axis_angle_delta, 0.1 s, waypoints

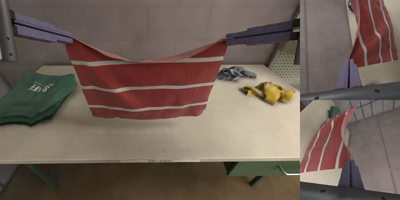R 528 -204 1217, 61 72 -34, 48 0 88, 2. L 520 205 1224, 83 -33 -46, -49 -1 -87, 2. Base. Head 0 40. Camera 155 0 1334, 77 0 -64, 0 -100 0

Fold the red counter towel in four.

right position: -1.0 0.0 -3.0; rotation: -0.24 0.97 0.00 2.1; gripper: 0.4
left position: -1.0 0.0 -3.0; rotation: 0.00 0.86 -0.52 0.5; gripper: 0.4
base: 0.0 0.0 0.0
head: 0.0 -0.1
